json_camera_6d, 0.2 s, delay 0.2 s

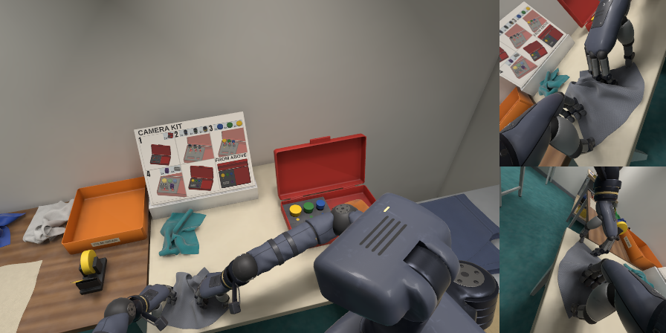R -110 429 995, 4 76 65, -100 -3 9, 42, tips 15 18 125, 21 76 125, 4 76 126, -12 76 121, -27 78 109. L -257 444 991, 8 74 66, -34 65 -68, 43, tips 15 -18 124, 21 -76 126, 4 -76 125, -13 -76 122, -28 -79 110. Base. Camera 977, -7 -76 -64
{"right": {"position": [-0.110, 0.429, 0.995], "rotation": [-0.088, 0.649, -0.756, -0.995, -0.030, 0.090], "gripper": 0.042, "thumb": [0.015, 0.018, 0.125], "index": [0.021, 0.076, 0.125], "middle": [0.004, 0.076, 0.126], "ring": [-0.012, 0.076, 0.121], "little": [-0.027, 0.078, 0.109]}, "left": {"position": [-0.257, 0.444, 0.991], "rotation": [0.937, 0.174, -0.303, -0.341, 0.646, -0.683], "gripper": 0.043, "thumb": [0.015, -0.018, 0.124], "index": [0.021, -0.076, 0.126], "middle": [0.004, -0.076, 0.125], "ring": [-0.013, -0.076, 0.122], "little": [-0.028, -0.079, 0.110]}, "base": [0.000, 0.000, 0.000]}

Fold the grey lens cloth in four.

{"right": {"position": [-0.110, 0.432, 0.998], "rotation": [-0.088, 0.649, -0.756, -0.995, -0.029, 0.091], "gripper": 0.041, "thumb": [0.016, 0.020, 0.125], "index": [0.021, 0.076, 0.125], "middle": [0.004, 0.074, 0.125], "ring": [-0.012, 0.073, 0.121], "little": [-0.027, 0.075, 0.109]}, "left": {"position": [-0.256, 0.446, 0.992], "rotation": [0.938, 0.174, -0.300, -0.339, 0.646, -0.684], "gripper": 0.043, "thumb": [0.015, -0.018, 0.124], "index": [0.021, -0.075, 0.126], "middle": [0.004, -0.075, 0.125], "ring": [-0.013, -0.074, 0.122], "little": [-0.028, -0.077, 0.110]}, "base": [0.000, 0.000, 0.000]}
